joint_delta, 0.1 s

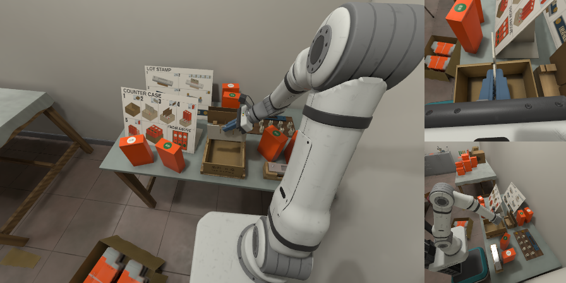R joints 4 21 124 63 57 -137, 493 138 228, 6 74 -67, 100 -6 2, 2. Torso joints 485. Base. Camera -2 156 750, 62 5 -78, 8 -100 0

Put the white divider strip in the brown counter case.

R501510517512489473498 B500500500
